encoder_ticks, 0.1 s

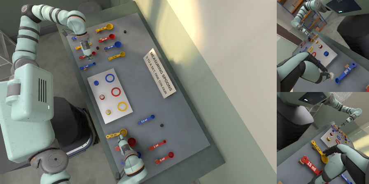R joints 78 112 -51 119 -61 77 91, 451 -292 64, 0 0 -100, 0 100 0, 81, tips 13 -10 103, 18 89 104, 4 89 105. L joints 77 92 -29 119 -82 93 114, 465 225 110, 0 6 -100, 0 100 6, 0, tips 13 -31 104, 14 -45 106, 6 -36 55. Torso joints 53. Base. Camera 477 -267 898, 19 24 -95, 90 -42 8
2931,3317,1473,3407,1355,2922,3089,81,13,-10,103,18,89,104,4,89,105,2925,3098,1718,3405,1121,3103,3344,0,13,-31,104,14,-45,106,6,-36,55,53,0,0,2048

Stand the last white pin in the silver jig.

2931,3317,1472,3407,1356,2922,3087,81,13,-10,103,18,89,104,4,89,105,3007,2989,1682,3455,1046,3093,3501,0,14,-39,102,15,-38,103,6,-36,55,52,0,0,2048
